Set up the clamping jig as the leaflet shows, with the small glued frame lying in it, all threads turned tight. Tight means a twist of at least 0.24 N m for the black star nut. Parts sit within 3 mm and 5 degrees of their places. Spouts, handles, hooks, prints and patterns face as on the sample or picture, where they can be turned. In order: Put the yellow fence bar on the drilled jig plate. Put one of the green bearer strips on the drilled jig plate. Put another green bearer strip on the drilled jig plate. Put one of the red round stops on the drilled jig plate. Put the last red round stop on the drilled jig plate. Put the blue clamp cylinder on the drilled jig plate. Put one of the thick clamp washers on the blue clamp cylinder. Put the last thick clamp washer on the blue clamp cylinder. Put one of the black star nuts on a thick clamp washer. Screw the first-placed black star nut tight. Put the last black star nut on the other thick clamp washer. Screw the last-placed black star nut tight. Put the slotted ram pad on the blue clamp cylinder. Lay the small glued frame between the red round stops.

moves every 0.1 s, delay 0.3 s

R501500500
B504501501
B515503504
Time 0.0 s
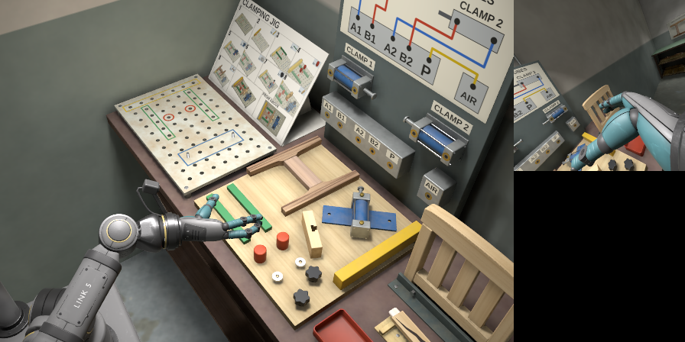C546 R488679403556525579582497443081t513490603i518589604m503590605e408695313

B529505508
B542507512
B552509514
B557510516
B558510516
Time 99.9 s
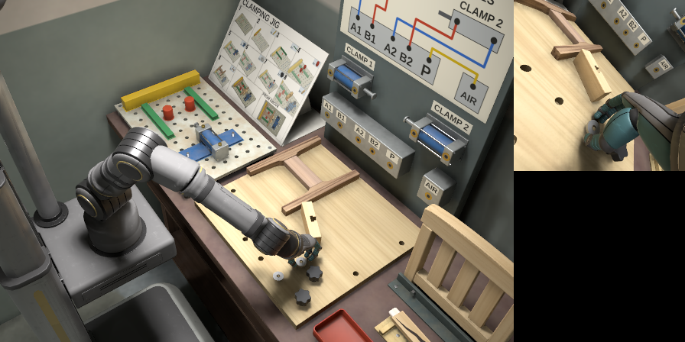C546 R524759429500600500582500557028t513521604i517560605m503563605e441671430

hold
Rt500502500i500498500m500497500
Rt500505500i500496500m500495500
hold
Ri500496500m500495500
Rt500503500i500496500m500495500
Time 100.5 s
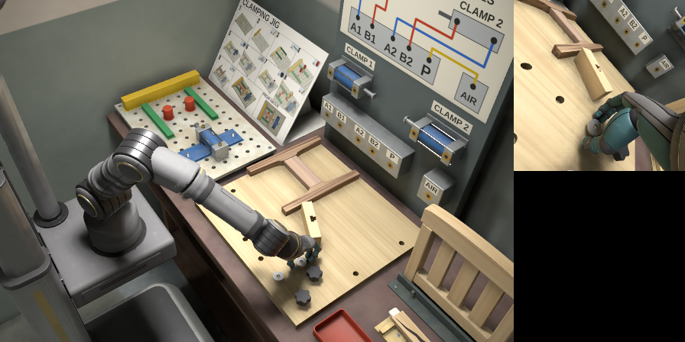C546 R524759429500600500582500557035t512515604i517563605m503562605e441672430

Rt500503500m500495500
Rt500503500i500496500m500495500
Rt500504500i500496500m500495500
Rt500499500m500499500
Rt500501500i500501500m500499499
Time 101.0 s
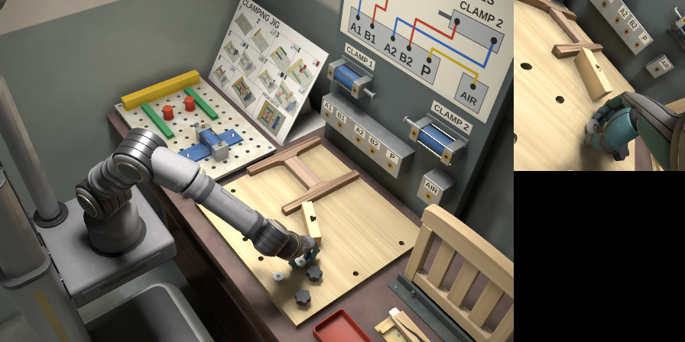C546 R524759429500600500582500557023t513521604i517557605m503555605e441672430

Rt500505499i500499500m500498499
Rt501510498i500496499m500497499
Rt501512497i500494498m500496498
R501497501i500494498
R501495501i500493498m501495498
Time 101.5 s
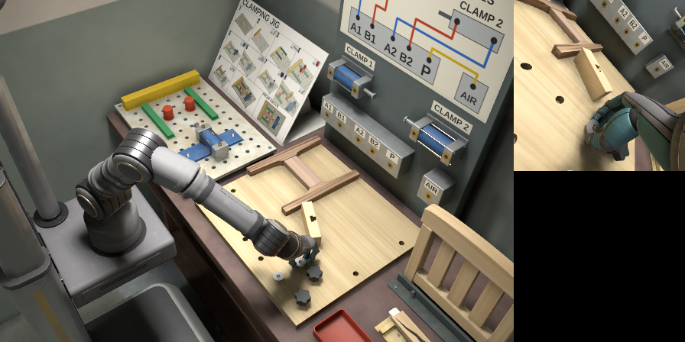C546 R524759429500600500582500557021t513521604i517556605m503554605e441672430

R500491500t500506499i500496499m501496499
R500487501
R497478507500499500500
R494472517500498500500t500508498
R487471534500496500500
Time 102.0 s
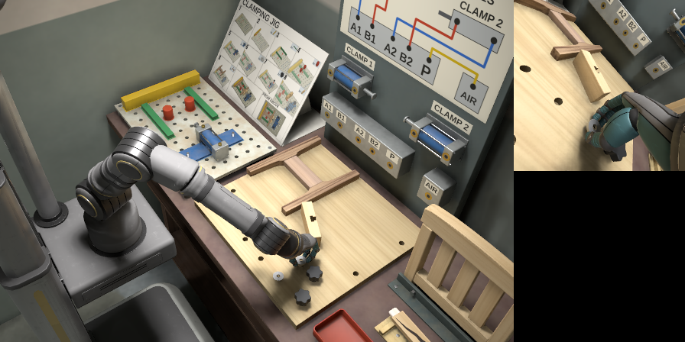C546 R524757429500600500582500557019t513522604i518555605m503553605e440671431

R482475549500494500500
R477483560500492500500
R475490565500491500500t500509498i499495499
R474495566500491500500t500510498
R474497567500491501500t501511498i499494499m500495499
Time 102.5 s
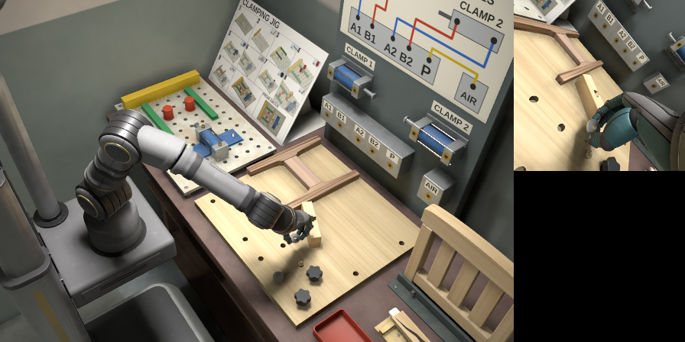C546 R521748438500600500580500561019t513522604i518555605m504553605e434665437

R474498567500491501500
R474499567500491501500
R475499566500492500500t500510497m500495498
R475499566501492500500
R474499566501491500500
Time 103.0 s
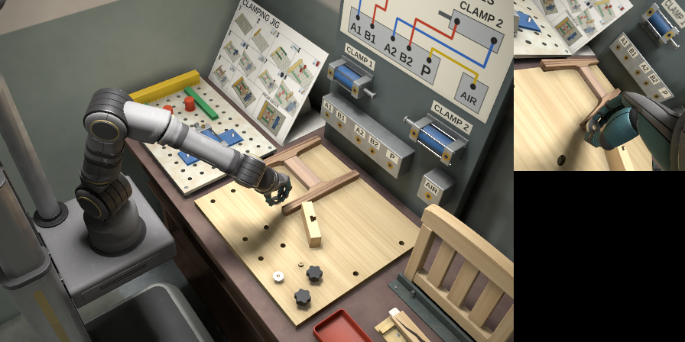C546 R509745469500600500570500571019t513523605i517555605m503553606e425660447

R474499566501491500500
R474499566500491500500
R475499566500491500500t499509498i500495498m501496498
R475499567500491500500t499507498
R475499567500491500500i500496499m501497499
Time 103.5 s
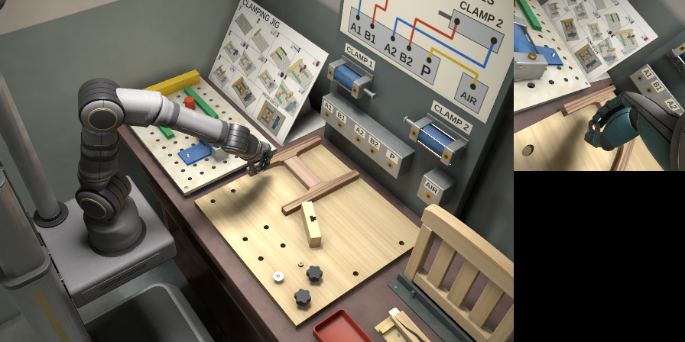C546 R497744497500600500561500580019t513523604i517555605m503553606e419659453

R475500567501491500500
R475502566501491500500m500497499
R476507562501492500500
R478512556500493500500
R485517539
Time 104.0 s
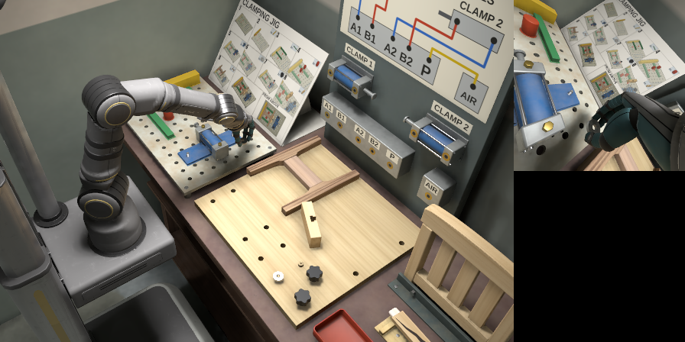C546 R486744526500600500550500587020t512522604i517555605m504553606e422660457

R492518522501497500500
R498514508
R500508502
hold
R500501500
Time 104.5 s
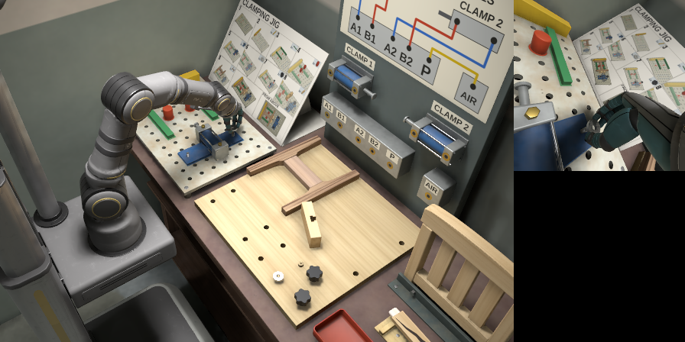C546 R479750544500600500542500591020t512522604i517555605m504553606e430663464

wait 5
R501499499
hold
hold
Rt501508498m500496498
hold
hold
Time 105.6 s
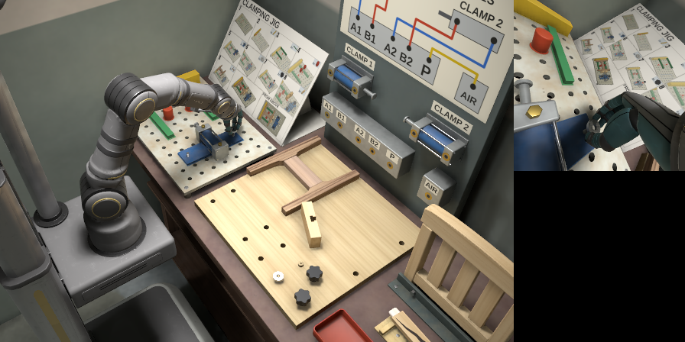C546 R479752544500600500542500591020t512522604i517555605m504553606e431664465

R501502499
R501505499500500499500
R500506499
R500506499
R500506499t500507499
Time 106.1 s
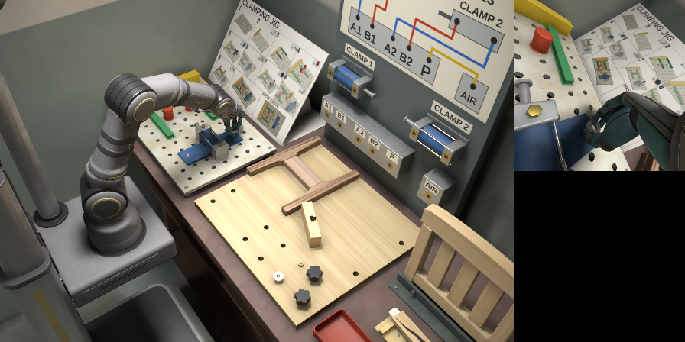C546 R479752544500600500542500591019t513522604i517555605m503553605e431664465

R500505500
R500504500
hold
hold
hold
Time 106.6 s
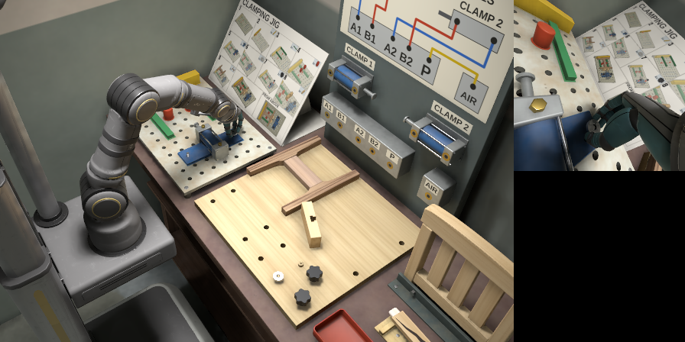C546 R479755544501600500542499591020t513522604i517555605m503553605e432664465

R501501499
R501502499
R501503500
R501503500
hold
Rt499508498m500497499
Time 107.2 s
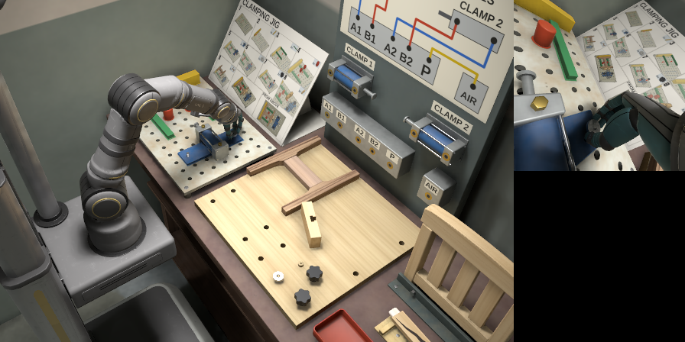C546 R479755544501600500542499591019t513522605i517555605m503553605e433664465

Rt499509498i500495499
Rt499510497i500494498m500496499
Rt499511497
hold
Rt500505499i500497499m500498499
R500500500t501500500i500500501m500501500
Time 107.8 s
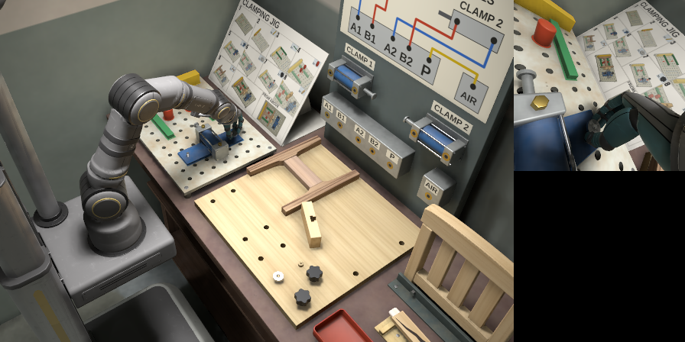C546 R479756544501600500542499591019t513522604i518555605m503553605e433665466

R500499500t500499500i500501500
R500498499t500498500i500502500m500502500
R501495499t500498500i500502500m500502500
R501489499t500497500i500503500m500503500
R501482500t500493500i500507500m500509500
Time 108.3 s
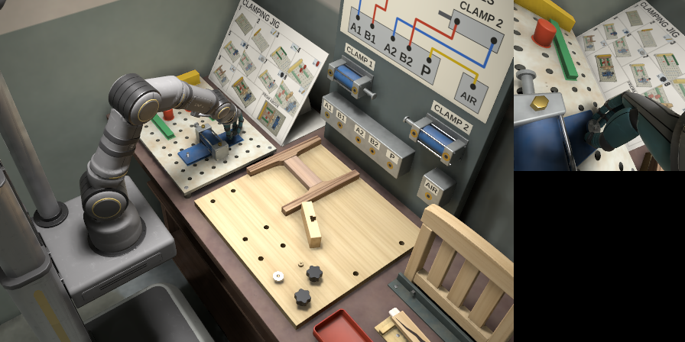C546 R479756544501600500542499591021t513521604i518556606m503554606e433665466

R500475500t500495500
R502471492500501500500m501506500
R505470478500503500500
R509475461500505500500
R512483447500506500500
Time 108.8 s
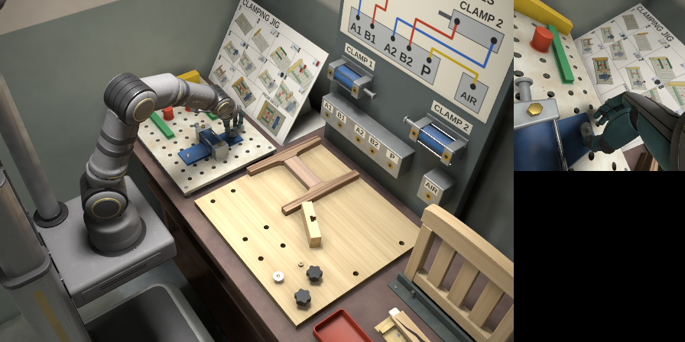C546 R479751544501600500542499591034t513515604i518562605m503561606e431663464

R514491439499507500500
R515495435499508500500
R515498434500508501500
R515499434500508501500
R515499434500508501500
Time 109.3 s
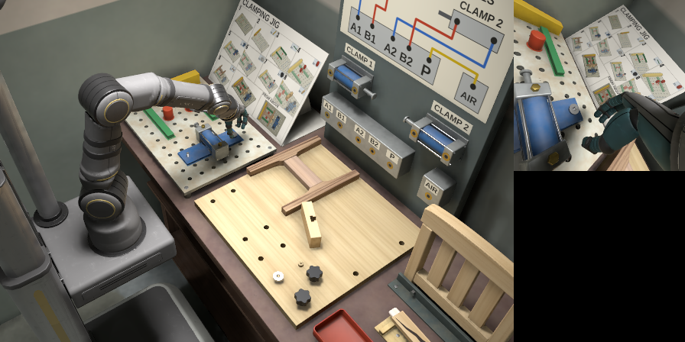C546 R482741530502600500547499588037t513515604i518564605m504564606e419659458

R515499434500508500500
R515499434500508500500
R515500435499507500500
R515500435499507501500
R515500434499508501500
